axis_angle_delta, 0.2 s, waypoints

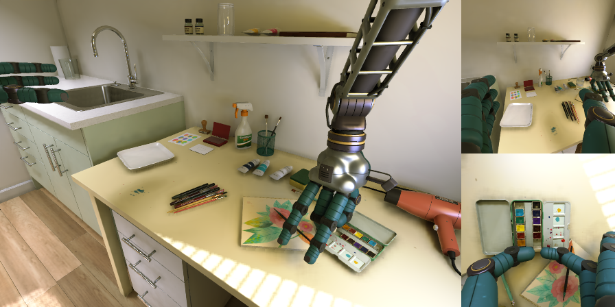R 776 -231 17, -11 -11 -99, -95 31 7, 11, tips 0 -22 208, 37 157 213, 0 17 211, -37 164 206. L 457 497 359, 95 -29 -10, -29 -96 -1, 202, tips 0 120 232, 37 -117 234, 0 -117 234, -37 -117 234. Camera 211 -279 492, 73 52 -45, 58 -81 1

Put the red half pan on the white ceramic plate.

right position: 0.0 0.0 0.1; rotation: 0.13 -0.11 0.99 0.5; gripper: 0.0; thumb: 0.0 0.2 -0.1; index: 0.0 0.3 -0.2; middle: 0.0 -0.3 -0.2; ring: 0.0 -0.7 0.6
left position: 0.0 0.0 0.0; rotation: -0.17 -0.87 -0.46 0.2; index: 0.0 0.0 0.0; middle: 0.0 0.0 0.0; ring: 0.0 0.0 0.0
